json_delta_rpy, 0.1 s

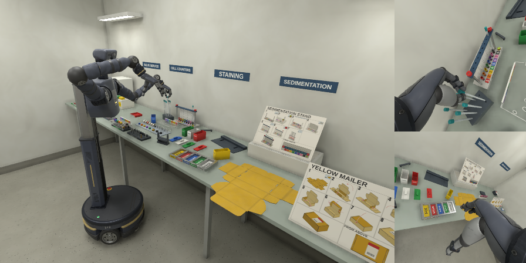R 425 -331 496, 0 0 -100, 100 0 0, 96, tips 15 -12 123, 21 106 124, 4 106 125, -13 107 122, -28 104 102. L 522 602 281, 0 0 -100, -100 -4 0, 5, tips 13 -38 125, 23 -55 126, 6 -59 126, -10 -41 61, -21 -40 55. Base. Camera 512 -1730 777, 14 92 -36, 99 -14 2

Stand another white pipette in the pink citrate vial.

{"left": {"grip": 0.00}}
